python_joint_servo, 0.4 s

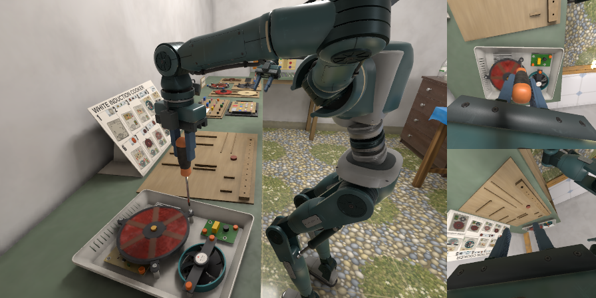R joints 93 46 -89 101 -53 61 -52, 444 -56 1022, -11 71 -70, -99 -15 -1, 46. L joints 43 128 -55 106 -65 78 86, 219 581 1015, 0 0 -100, -98 -20 0, 29. Torso joints 365. Base. Camera -173 859 1275, 61 -64 -47, -73 -68 -1
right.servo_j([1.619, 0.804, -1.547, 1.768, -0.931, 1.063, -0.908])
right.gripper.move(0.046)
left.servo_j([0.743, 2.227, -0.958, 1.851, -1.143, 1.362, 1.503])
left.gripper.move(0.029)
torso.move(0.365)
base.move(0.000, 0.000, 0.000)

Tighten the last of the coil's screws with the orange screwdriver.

right.servo_j([1.617, 0.804, -1.548, 1.768, -0.931, 1.062, -0.910])
left.servo_j([0.611, 2.292, -0.943, 1.854, -1.046, 1.254, 2.326])
left.gripper.move(0.016)
torso.move(0.366)
